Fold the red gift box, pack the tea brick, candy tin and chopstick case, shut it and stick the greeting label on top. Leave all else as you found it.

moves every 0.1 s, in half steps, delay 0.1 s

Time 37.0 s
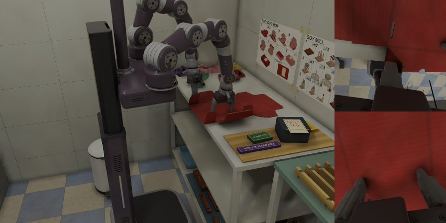C528 R566688603494598520596500528094e547569571 L534676630507597478528477407000e509555634

L512532459516500504500
L509538467514500504500
L505536480510502503500
L501528490508502501500
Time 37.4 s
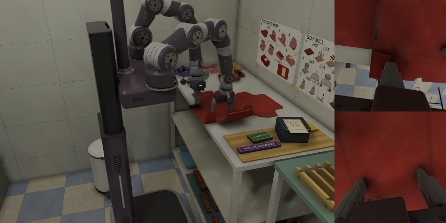C528 R566688603494598520596500528094e547569571 L536684622503599489529489405000e516559625

L501516496
L500504500502500500500
R498498500500500500500 L498502498500500500510
L498500500500500500505
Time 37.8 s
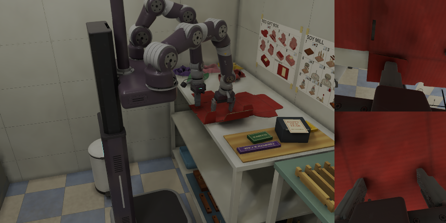C528 R566688603494598519596500528094e547569571 L536686622503600491528491405000e519561623

hold
hold
L498500498
R500502498 L498492498
